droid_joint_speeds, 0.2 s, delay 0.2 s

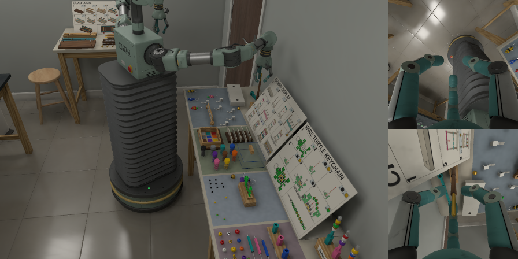R joints 106 51 -103 64 -119 115 37, 565 -454 1032, 0 0 -100, -45 89 0, 32, tips 0 -24 147, 21 12 147, -21 12 147. L joints 131 66 -102 127 -106 126 -22, 331 314 1118, 0 0 -100, 77 -64 0, 40, tips 0 28 147, 24 -14 146, -24 -14 146. Torso joints 358. Base. Camera -684 -1531 1867, 47 64 -61, 82 -57 3

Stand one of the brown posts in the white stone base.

[-0.01, 0.00, 0.00, 0.01, 0.00, -0.01, 0.01, 0.77, 0.000, 0.000, 0.000, 0.000, 0.000, 0.000, 0.000, 0.000, 0.000, 0.00, 0.00, 0.00, 0.00, 0.00, 0.00, 0.00, 0.72, 0.000, 0.000, 0.000, 0.000, 0.000, 0.000, 0.000, 0.000, 0.000, 0.000, 0.000, 0.000, 0.00]
